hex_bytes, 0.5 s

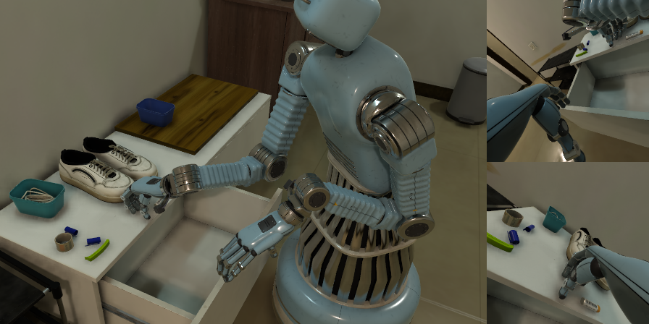R -243 846 956, -1 100 0, -83 -1 56, 29, tips 16 66 126, 25 111 127, 6 112 127, -11 114 122, -28 117 106. L 65 812 751, 13 99 5, 93 -14 35, 108, tips 16 -23 126, 25 -155 127, 6 -155 127, -11 -156 122, -28 -156 103. Camera 1296, 4 56 83, 100 -6 0

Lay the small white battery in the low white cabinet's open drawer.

7AA7F86E68017FA7D3A6E8027DE81480984180C7FF8237F980081A8007FF8198007FE8008008008007FF000800800800800800800800800800800800800800800800
